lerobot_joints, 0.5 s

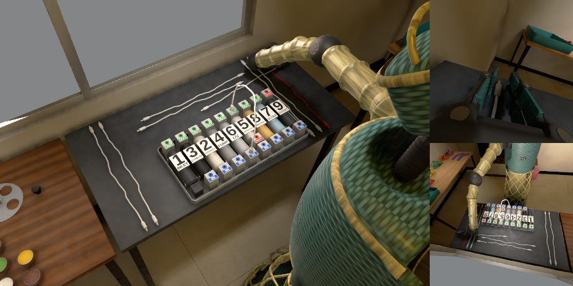R joints 80 25 29 41 -109 -74 -47, 882 -680 45, -5 -92 -39, -100 5 0, 26. Torso joints 826. Base. Camera 10 511 1295, 44 -37 -82, -62 -78 2
{"j1.pos": 79.5, "j2.pos": 25.1, "j3.pos": 28.8, "j4.pos": 40.5, "j5.pos": -109.0, "j6.pos": -73.9, "j7.pos": -47.1, "grip.pos": 23, "t1.pos": 826.2, "forward.pos": 0.0, "left.pos": 0.0, "turn_left.pos": 0.0}

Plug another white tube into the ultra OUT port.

{"j1.pos": 76.8, "j2.pos": 23.9, "j3.pos": 28.9, "j4.pos": 36.5, "j5.pos": -107.9, "j6.pos": -72.8, "j7.pos": -48.2, "grip.pos": 23, "t1.pos": 826.3, "forward.pos": 0.0, "left.pos": 0.0, "turn_left.pos": 0.0}
